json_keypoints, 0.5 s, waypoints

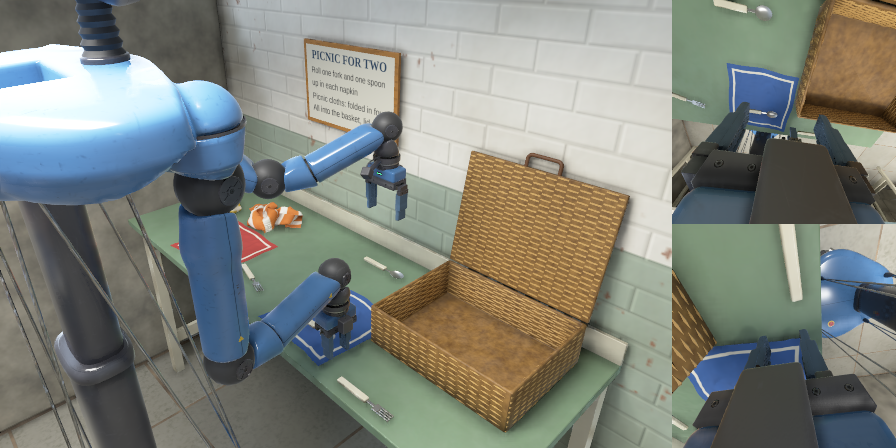R 377 -167 881, 0 1 -100, -100 0 0, 43. L 633 -86 1155, 0 0 -100, 0 -100 0, 94. Base. Camera -274 -946 1772, 57 67 -47, 75 -66 -3
{"right": {"points": [377.3, -168.2, 1000.9, 408.4, -167.3, 880.8, 345.3, -167.0, 881.0]}, "left": {"points": [633.0, -85.7, 1275.2, 632.9, -142.8, 1155.2, 632.9, -28.8, 1155.2]}, "base": [0.0, 0.0, 0.000]}

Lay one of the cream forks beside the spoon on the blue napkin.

{"right": {"points": [348.1, -268.0, 983.9, 379.1, -267.8, 863.8, 316.0, -267.5, 864.0]}, "left": {"points": [632.7, -85.7, 1275.4, 632.6, -142.7, 1155.4, 632.7, -28.7, 1155.4]}, "base": [0.0, -0.1, 0.000]}
